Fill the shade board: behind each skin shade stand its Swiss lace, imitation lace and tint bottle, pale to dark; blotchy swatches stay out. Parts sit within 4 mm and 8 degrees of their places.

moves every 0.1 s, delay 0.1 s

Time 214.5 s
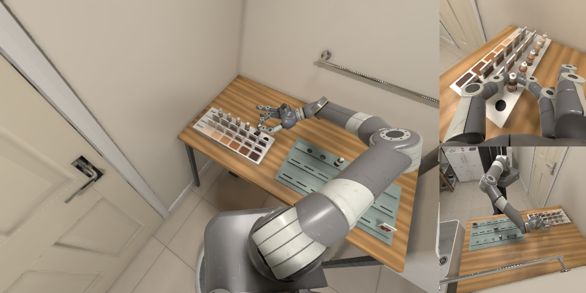C557 R553698410415552507508499600009t500482675i530603673m500515677r470595676e616612319

R500502500
hold
hold
R497502501500500501500
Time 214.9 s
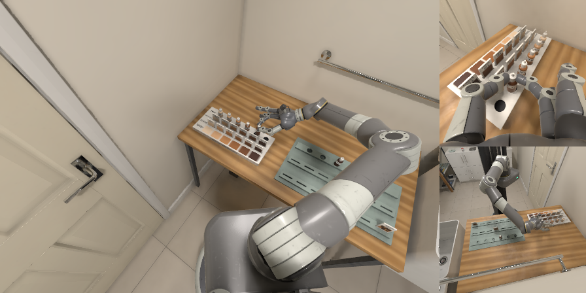C557 R553698410415552508508499600009t500482675i530603673m500515677r470595676e616613319

R495504502500500502500
R496505502
R499505501
R500506500
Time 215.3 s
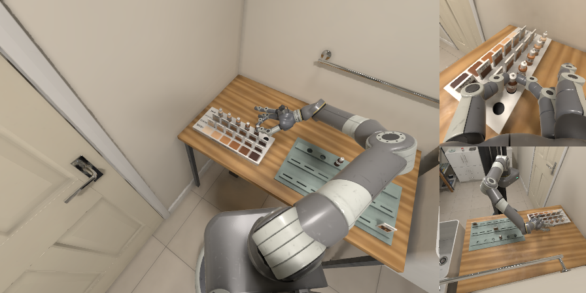C557 R551700411414550508508499600009t500482675i530603673m500515677r470595676e616616320

R500508500
R500509500
R500508500
hold
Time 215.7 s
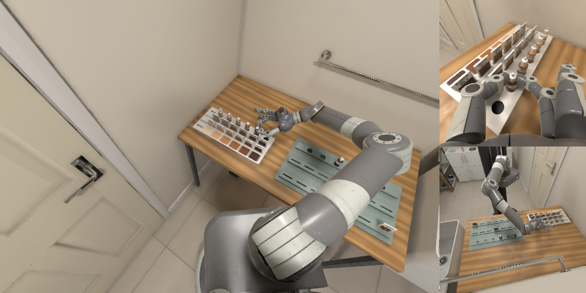C557 R551703411414550508508499600009t500482675i530603673m500515677r470595676e615618321

hold
Rt500511496i500504498m500485494
Rt500504499i500501499m500495499
Rt500499500i500500499m500501500
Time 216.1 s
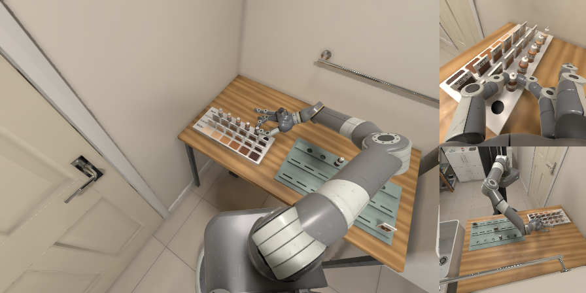C557 R552703411414550508508499600010t500482676i530604673m500516678r470595676e615618321

Rt500498500i500499501m500502500
Rt500497500m500503500
Rt500496500i500501500m500503500
Rt500496500i500502499m500503500r500504498
